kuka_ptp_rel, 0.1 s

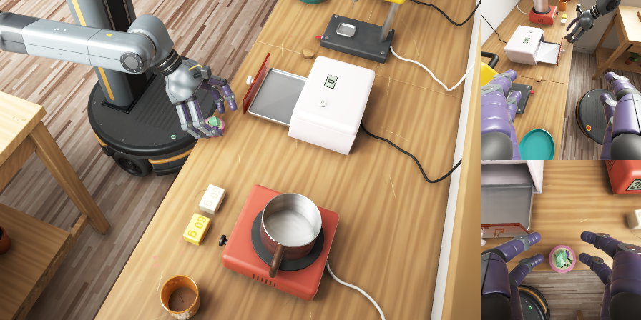R joints -48 59 33 123 -129 48 -71, 530 -411 44, 63 0 -78, 0 -100 0, 68, tips 22 -44 173, 22 44 173, -22 43 173, -22 -43 172. L joints 26 50 -16 114 -83 83 -133, 524 84 279, 9 -75 -65, -99 -14 3, 151, tips 22 88 176, 22 -88 176, -22 -88 176, -22 88 176. Torso joints 611. Camera 817 -981 839, -20 51 -84, 92 38 1

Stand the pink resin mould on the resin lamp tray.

R: PTP_REL {A1 0.22, A2 0.09, A3 -0.78, A4 -0.37, A5 -0.44, A6 -0.54, A7 0.21}
R: GRIP(67.9)
R: SET_thumb({thumb_x 0.0, thumb_y 0.8, thumb_z -1.0})
